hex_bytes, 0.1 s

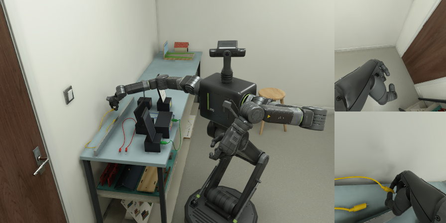R -449 1017 1943, -2 100 7, -68 -7 73, 0, tips 18 37 105, 18 57 107, 6 45 63, -10 43 56, -22 42 51. L 139 689 933, -60 70 39, 25 -30 92, 14, tips 17 -27 106, 17 -67 107, 6 -44 74, -10 -41 67, -22 -39 60. Base. Camera 1078, -2 47 88, 100 5 0

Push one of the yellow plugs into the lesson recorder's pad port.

7E07FD6F47477AC825FFF800800800800800800800800800800800800800800800800800800800800800DBE800800800800800800800800800800800800800800800800800800
